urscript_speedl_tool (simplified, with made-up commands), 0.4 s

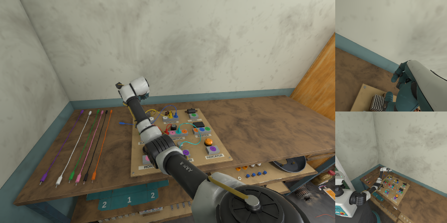R -159 436 675, -12 98 14, -4 -15 99, 13, tips 17 27 107, 18 66 108, 6 43 75, -10 40 66, -21 39 60. Base. Head -41 34. Camera 561, 2 60 80, 100 -4 0

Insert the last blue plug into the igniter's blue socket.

speedl(in_tool([0.152, -0.101, 0.142, 0.13, 0.39, 0.37]), a=5)
rq_move(222)
set_thumb([0.000, 0.000, 0.000])
set_index([0.000, 0.000, 0.000])
set_middle([0.000, 0.000, 0.000])
set_ring([0.000, 0.000, 0.000])
set_little([0.000, 0.000, 0.000])
set_base([0.000, 0.000, 0.000])
set_head([0.00, 0.00])
